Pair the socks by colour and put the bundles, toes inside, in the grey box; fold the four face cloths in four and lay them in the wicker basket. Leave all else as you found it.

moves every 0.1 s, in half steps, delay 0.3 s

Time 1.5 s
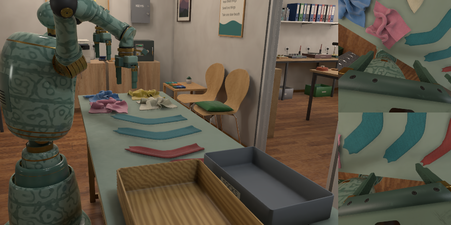C516 R455560578500600499564500424110e410480527 L413540657500600500564500423110e364486711

hold
E509499
E531495
E563490
E596485
E622482
E636480
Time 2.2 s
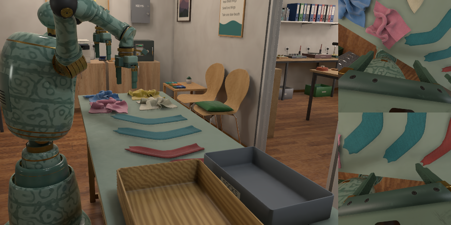C516 R455560578500600499564500424110e410480527 L413540657500600500564500423110e364486711

E638480
E625481
E601485
E567490
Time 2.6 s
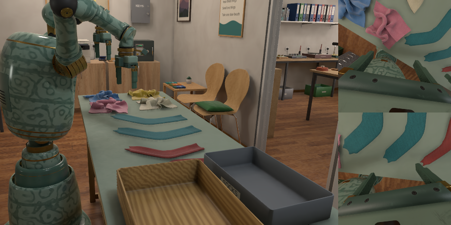C516 R455560578500600499564500424110e410480527 L413540657500600500564500423110e364486711

hold
hold
hold
hold
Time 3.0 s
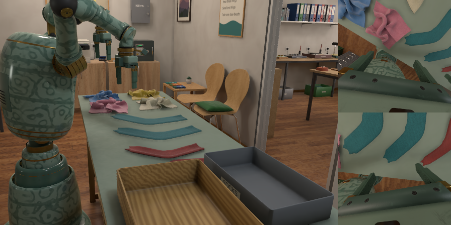C516 R455560578500600499564500424110e410480527 L413540657500600500564500423110e364486711

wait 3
E492498
E472493
E442485
E411477
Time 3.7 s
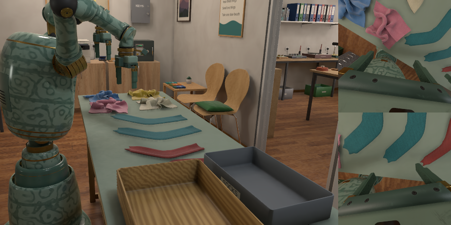C516 R455560578500600499564500424110e410480527 L413540657500600500564500423110e364486711

E382470
E361465
E349462
E347461
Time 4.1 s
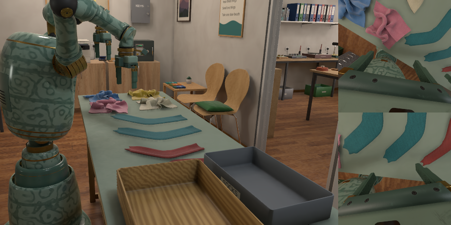C516 R455560578500600499564500424110e410480527 L413540657500600500564500423110e364486711

E356463
E373468
E398474
E431483
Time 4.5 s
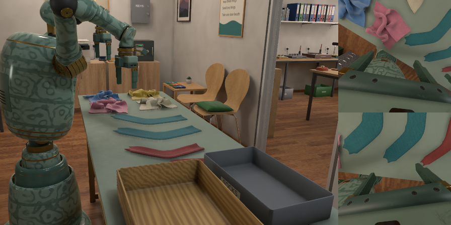C516 R455560578500600499564500424110e410480527 L413540657500600500564500423110e364486711

hold
hold
hold
hold
